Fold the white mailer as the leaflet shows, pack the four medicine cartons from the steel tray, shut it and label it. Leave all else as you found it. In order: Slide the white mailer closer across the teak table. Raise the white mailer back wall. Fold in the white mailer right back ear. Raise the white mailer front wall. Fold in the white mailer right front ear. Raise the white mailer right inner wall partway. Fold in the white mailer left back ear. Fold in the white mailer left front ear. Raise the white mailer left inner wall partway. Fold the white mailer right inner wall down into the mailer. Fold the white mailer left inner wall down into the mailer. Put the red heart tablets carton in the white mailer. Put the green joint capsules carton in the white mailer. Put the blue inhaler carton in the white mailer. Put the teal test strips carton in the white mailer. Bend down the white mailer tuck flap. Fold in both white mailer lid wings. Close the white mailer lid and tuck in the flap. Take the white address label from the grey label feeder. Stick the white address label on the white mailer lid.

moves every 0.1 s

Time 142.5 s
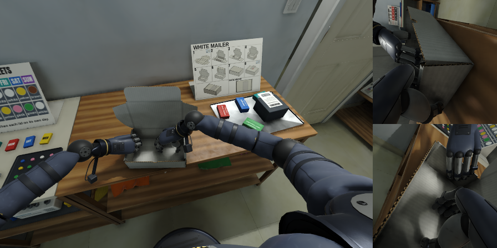C550 R480655343499600501400499505056t515511624i521582625m504582625r487583622l472585609e576605310 L439651347498576565400500496011t514467624i521441625m504440625r487441622l472439610e380597249 E486550

Rm500501499 L500506508501500500500t504472488i499512495m501504497
Rt507506500 L501507504503500500500t503473487m500505497
L502510501503500501500t503475489i499511496m500505498r501506498l500502500
L502512500503501501500t504475489i499512496r501507497
Rm500500501 L502515500503501500500
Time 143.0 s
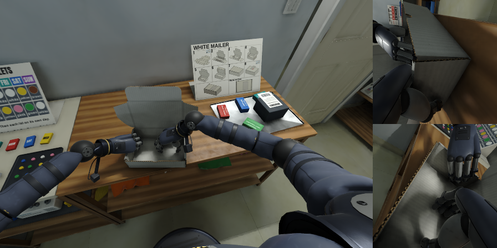C550 R480655343499600502400499505056t514511624i521582625m504583624r487583622l472585609e576605311 L439652349497572569400500497004t514462623i520443624m504442623r488442622l472441610e381598250 E486550

L501517500502500500500i500511496r500505498
L501516500501500500500t504477490i500509496m500503499r500504498
Lt504478491i500508497
L501516501t504480492
Rt507506500 Li500507497m500502499r501504499
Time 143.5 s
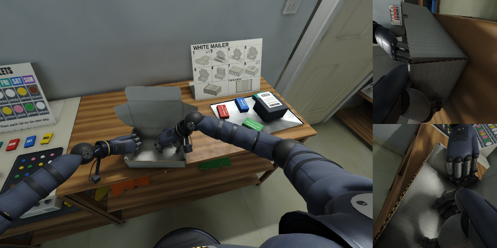C550 R480655343499600502400499505055t515512624i521582625m504583625r487583622l472585609e576605311 L438653350498571571400500496004t513462623i520444624m504442623r487442622l472441610e381599250 E486550

Lt504481492r501503499
Lt504481493i500507498
Rt507505501
Rt506504501m501499500 Lt504478491i500508497m500503499
R500505500 L501515500t505476489i500510496r500504498
R500489500499501501500 L501511500t505474488i500511496m500504499
R500470500499503502500t505503500 L501507499500502501500t505473488
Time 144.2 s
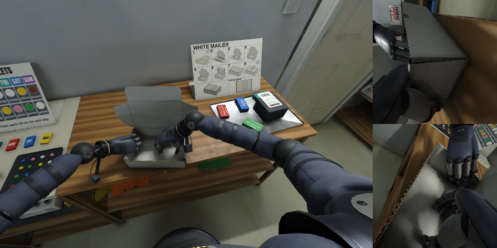C550 R480653342499600501400499505052t520515625i521582625m504582625r487583622l472585609e576604311 L439653349498571570400500496004t513462623i520444624m504442623r487442621l472442610e381599249 E486550

R502457501500509501500t497498500 L501504498
R505458499499514501500t494496499 L502501498501502500500i500512495r501504499
R513465498500512501500 L504501498501500500500m501505498
R521473496501508501500t497495500i500502501m500502500r500502500l500502500 L506501498501498500500
R530479493501506502500i500502500 L509502497501496500500
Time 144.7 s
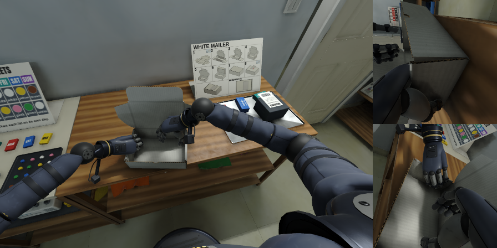C550 R486632340497600502403497524055t516512624i521583625m504582625r487583622l472586609e585599311 L440652348497571570400500497004t514461623i522443624m504442624r487442622l473441610e381598248 E486550

R536483492500505503500 L511502498501494500500e502503500
R538486491500506503500t500499500 L513502498500493500500e505507500
R537487492501506503500 L514502499500492499500e509513497
R537489492501506503500 L516502498501491499500e515520494
R537490492501507503500 L519502498501489500500e521527492
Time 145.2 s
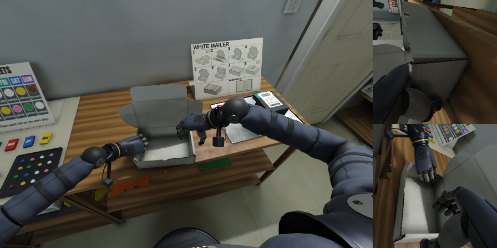C550 R505624336491600504407490534060t515509625i521584625m504584625r487585622l472587609e607591300 L447652347488571570401500483004t514462623i522443624m505442624r487442622l473441610e385604247 E486550

R537490492501507502500 L522501498500488500500e528532492
R537491492500506502500 L524501498500487500500
R534491493500506503500 L526501499500486500500
R530491494501505503500 L529501499501485500500
R527490494501505502500 L534501498501483501500
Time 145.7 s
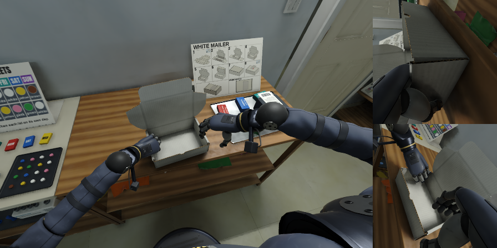C550 R524618332487599508412485545060t515509625i521584625m504584625r487585622l472587609e625573285 L460652346472571565409500460004t514462623i522443624m505442624r487442622l473441610e404621244 E486550

R525490494500505501500 L538501498500481501500r501506498l501501499
R520492496500503501500 L539501499500481500500
R514495498500502501500 L536501500501483500500
R507498499 L529501500501486500500
L522500500500490500500
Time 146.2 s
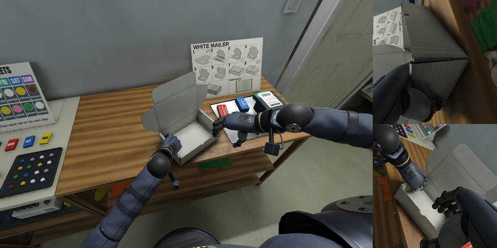C550 R534614330485598509415483550060t515509625i521584625m504584625r487585622l472587609e631557278 L478652346453571552426500433004t514462623i522443624m505442624r488442622l473441609e436631243 E486550

R499500500500500500500 L512500500
hold
L500500500501499500500
hold
hold
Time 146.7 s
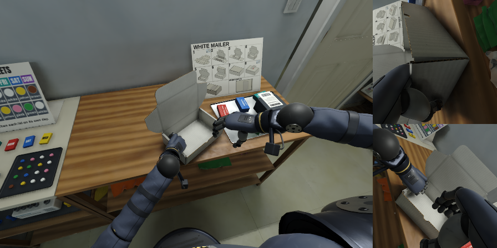C550 R534614330485598509415483550060t515509625i521584625m504584625r487585622l472587609e631557277 L481652346450571550429500430004t514462623i522443624m505442624r488442622l473441609e441632243 E486550

hold
hold
R501501500
hold
R501501499
hold
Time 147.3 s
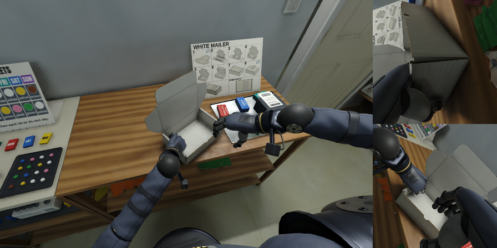C550 R534615330485598509415483550060t515509625i521584625m504584625r487585622l472587609e631556277 L481652346450571550429500430004t514462623i522443624m505442624r488442622l473441609e441632243 E486550

hold
hold
L500500500499501499500t502486495i499506498m500503499r500503499l499500500
L500498501498502498500t499500500i500501500m500501500r500501500l500499500e490497507
L499496501497502496500t500501500i500499500m500498500r500498500l500498500e486496511
L499494501494502494500m500499500r500499500l500499500e486495513
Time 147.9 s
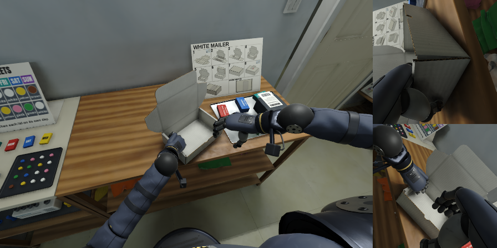C550 R534615330485598509415483550060t515509625i521584625m504584625r487585622l472587609e631556277 L481651346454574549427500431007t514464624i522442625m505441624r488441622l473440609e438631245 E486550

L500488500491501491500t500500499i500499500m500498500r500498500l500499500e483492521
L502482498488500489500m500499500r500499500e479487527
L503479497486500488500t500511500i500489500m500490500r500489500l500489500e479484530
L504479498485500487500t501516501i500485500m500490501r500489499l499488500e481482531
R500500500 L505478498485500487500t501513501i499488500m500491501l499489500e486482529
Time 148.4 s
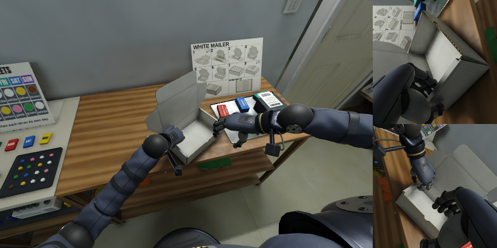C550 R534615330485598509415483550060t515509625i521584625m504584625r487585622l472587609e631556277 L483643344471591531427500432025t514472623i522432625m505433624r488432622l473431609e427624259 E486550

L506477498485500488500t501505501i499497501m500497501l500496500e490483526
L502477498489499489500t500502500i499499500m499496500r500496500l500496500e487484519
L494477495494498490500t500503500i500498500m499495500r500495500l500495500e481487510
L480477487497497492500i500497500e475494495
L467477478499496494500t500504500i500496500m500496500r500496500l500496500
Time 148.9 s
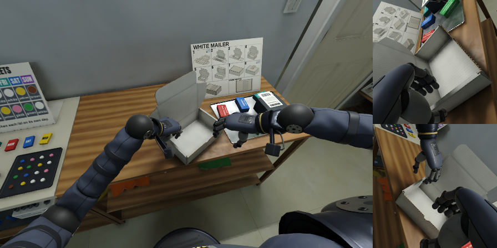C550 R534615330485598509415483550060t515509625i521584625m504584625r487585622l472587609e631556277 L481630340489598515429503430040t515480624i521426625m504425625r488425621l473423609e418617266 E486550

L460480472500495495500r500498500
L457482470500494495500t500504500i500496500m500497500r500497500l500497500
L455485470500494495500
L454487470500494495500t500504500i500496500m500496500r500496500l500496500
L454489469499494495500
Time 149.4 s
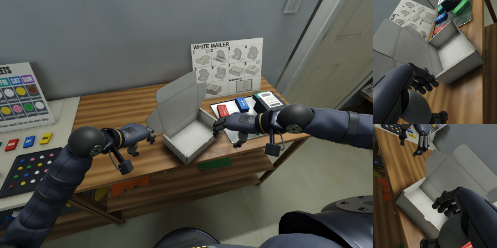C550 R534615330485598509415483550060t515509625i521584625m504584625r487585622l472587609e631556277 L458621324498599515437510423049t515485624i521421625m504421625r488421621l473419609e399616248 E486550

L454491469499494495500t500504500i500497500m500496500r500496500l500496500
L453492469500494494500t500505500i500496500m500496500r500496500l500496500e468486445
L454493469500494494500e472481441
L460495473499494495500e477478447
L467496478499495496500e485480456
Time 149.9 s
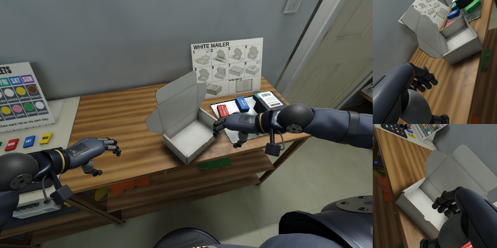C550 R534615330485598509415483550060t515509625i521584625m504584625r487585622l472587609e631556277 L435616308507599515448516416060t515491624i521416625m504416625r488416621l473413609e383607219 E486550

L481498488e493488475
Le497496493
L500501501500500500500
hold
hold
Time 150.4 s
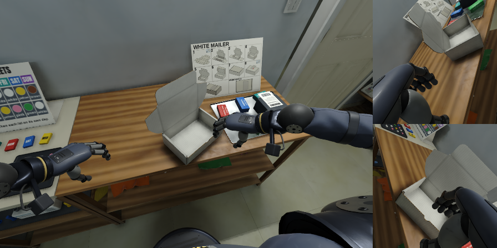C550 R534615330485598509415483550060t515509625i521584625m504584625r487585622l472587609e631556277 L430616304509598515450517415060t515491624i521416625m504416625r488416621l473413609e381604211 E486550

hold
hold
L500500500
L500500499
hold
hold
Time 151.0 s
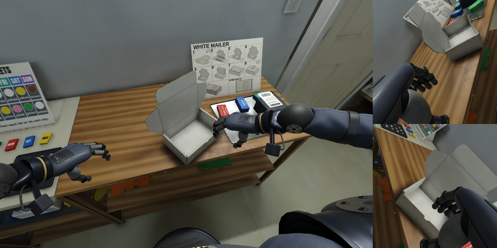C550 R534615330485598509415483550060t515509625i521584625m504584625r487585622l472587609e631556277 L430616304509598515450517415060t515491624i521416625m504416625r488416621l473413609e381604211 E486550

hold
hold
B500500503
B500500509
B500500517
B500500524
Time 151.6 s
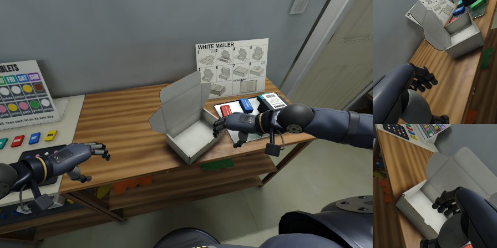C550 R534615330485598509415483550060t515509625i521584625m504584625r487585622l472587609e632556276 L430616304509598515450517415060t515491624i521416625m504416625r488416621l473413609e381604213 E486550

R499500500 L499500500 B501500530
L499500499 B501500536
B501500542
B501500548
R499499500 B501500553
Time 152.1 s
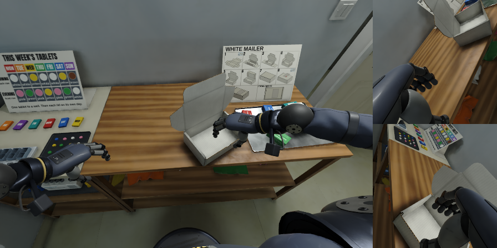C550 R534615330485598509415483550060t515509625i521584625m504584625r487585622l472587609e631557277 L430616304509598515450517415060t515491624i521416625m504416625r488416621l473413609e381604211 E486550

L499500500 B500500558
B501500562
B501500567
B501500571
B501500574
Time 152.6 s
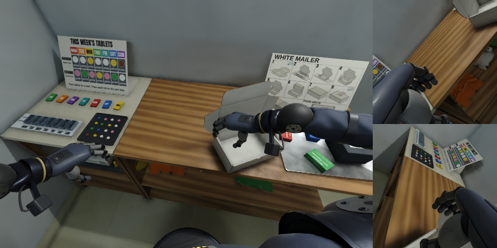C550 R534615330485598509415483550060t515509625i521584625m504584625r487585622l472587609e633557274 L429616304509598515450517415060t515491624i521416625m504416625r488416621l473413609e381603214 E486550

B501500576
L500500499 B501500579
B501500582
R499500500 B502500583
B502500583
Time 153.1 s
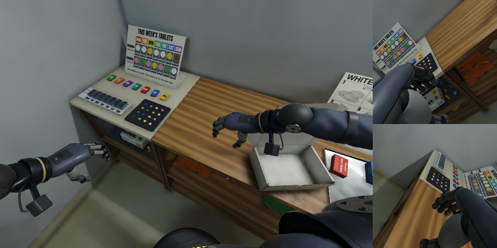C550 R534615330485598509415483550060t515509625i521584625m504584625r487585622l472587609e633557273 L429616304509598515450518415060t515491624i521416625m504416625r488416621l473413609e381603215 E486550

B501500583
B501500583
B501500583
B501500581
B501500579
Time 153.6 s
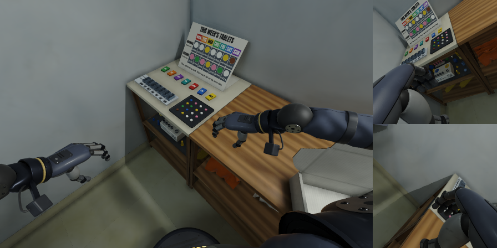C550 R534615330485599509415483550060t515509625i521584625m504584625r487585622l472587609e633557274 L429616304509598515450518415060t515491624i521416625m504416625r488416621l473413609e381603214 E486550

B502500577
B502500574
B501500570
B501500566
R501500499 B501500561
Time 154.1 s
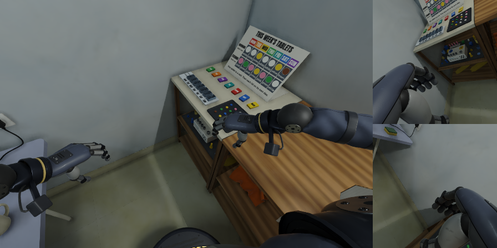C550 R534615330485598509415483550060t515509625i521584625m504584625r487585622l472587609e632557275 L429616304509598515450518415060t515491624i521416625m504416625r488416621l473413609e381603214 E486550

B501500556
B501500551
B501500546
B500500541
B500500535
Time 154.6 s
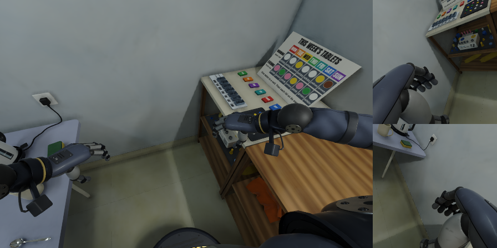C550 R534615330485599509415483550060t515509625i521584625m504584625r487585622l472587609e631557277 L429616304509598515450517415060t515491624i521416625m504416625r488416621l473413609e381603211 E486550

R501499499 L501500500 B500500528
B501500521
R501500500 B501500514
L500499501 B500500508
B498500503
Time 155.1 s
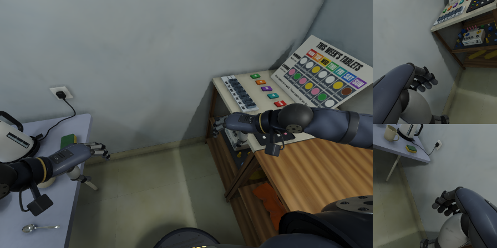C550 R534615330485599509415483550060t515509625i521584625m504584625r487585622l472587609e631557277 L430616304509598515450517415060t515491624i521416625m504416625r488416621l473413609e381604211 E486550

R501500499 B492500501
B484500502
L501499498 B475500504
B466500506
B458500507
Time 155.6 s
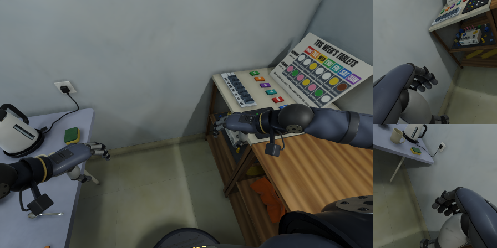C550 R534615330485599509415483550060t515509625i521584625m504584625r487585622l472587609e631556279 L430616304509599515450517415060t515491624i521416625m504416625r488416621l473413609e380604213 E486550

B452500509
B446500510
B440500511
B436499512
B433499513
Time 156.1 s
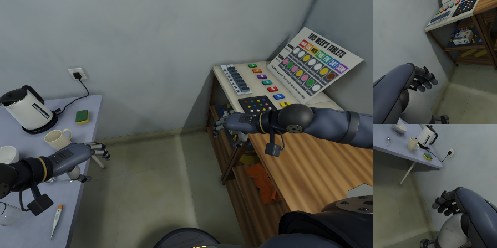C550 R534615330485598509415483550060t515509625i521584625m504584625r487585622l472587609e631556280 L430616304509598515450517415060t515491624i521416625m504416625r488416621l473413609e380604216 E486550

B432499511
L500500500 B431500510
B432499511
B434499512
B437499511
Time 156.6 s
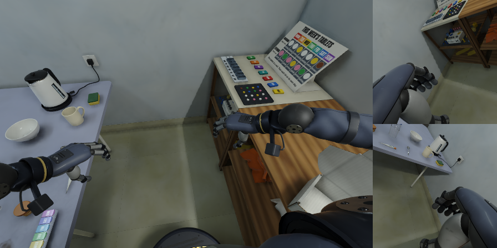C550 R534615330485598509415483550060t515509625i521584625m504584625r487585622l472587609e630556281 L430616304509598515450518415060t515491624i521416625m504416625r488416621l473413609e380604215 E486550

B441500509
B447500509
B453500508
B460500508
B468500506
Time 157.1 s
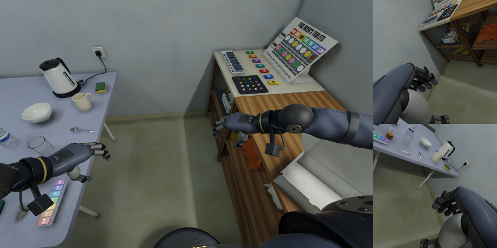C550 R534614330485598509415482550060t515509625i521584625m504584625r487585622l472587609e631556279 L430616304509598515450518415060t515491624i521416625m504416625r488416621l473413609e380604214 E486550

B477500505
B486500503
hold
B499500495
B500500487
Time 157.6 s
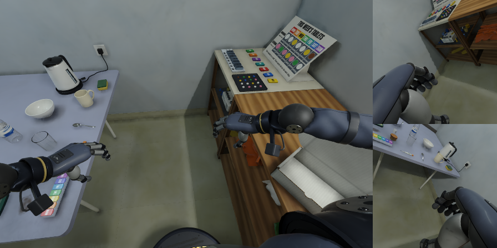C550 R534615330485599509415483550060t515509625i521584625m504584625r487585622l472587609e631556277 L430616304509598515450517415060t515491624i521416625m504416625r488416621l473413609e381604210 E486550

B500500478
B500500470
B500500463
R501500500 L501500501 B500500456
B500500449
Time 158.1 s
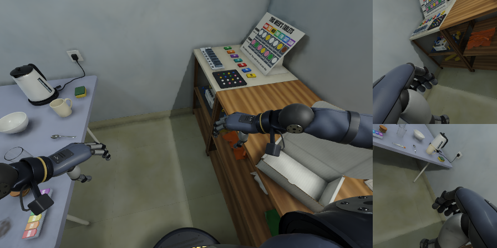C550 R534615330485599509415483550060t515509625i521584625m504584625r487585622l472587609e630556280 L430616304509598515450517415060t515491624i521416625m504416625r488416621l473413609e381604209 E486550

B500500443
B500500438
B500500432
R501500500 B501500428
B501500425
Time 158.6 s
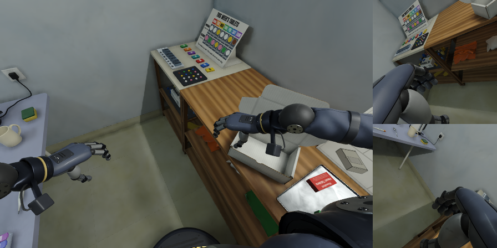C550 R535615330485598509415483550060t515509625i521584625m504584625r487585622l472587609e630556281 L430616304509598515450517415060t515491624i521416625m504416625r488416621l473413609e381604208 E486550

B500500422
L501500500 B500500419
B500500418
B500500419
B500500420
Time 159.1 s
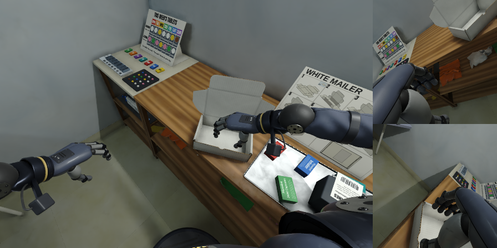C550 R534615330485598509415483550060t515509625i521584625m504584625r487585622l472587609e631556277 L430616304509598515450517415060t515491624i521416625m504416625r488416621l473413609e381604212 E486550

B500500421
B500500422
B500500426
B500500430
B500500435
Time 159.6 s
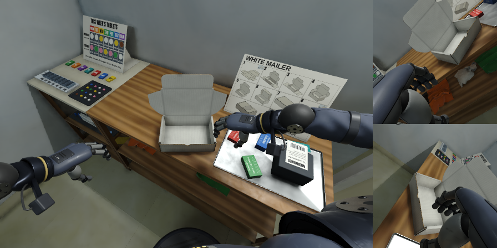C550 R534615330485598509415483550060t515509625i521584625m504584625r487585622l472587609e630556280 L430616304509598515450517415060t515491624i521416625m504416625r488416621l473413609e381604209 E486550

B500500441
B500500447
R499500500 B500500453
L499500499 B500500460
B500500469
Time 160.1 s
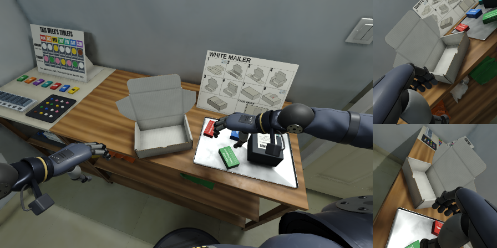C550 R534615330485598509415483550060t515509625i521584625m504584625r487585622l472587609e630556278 L430616304509598515450517415060t515491624i521416625m504416625r488416621l473413609e381604210 E486550

B500500477
B500500484
R499500500 L499500500 B500500492
hold
hold
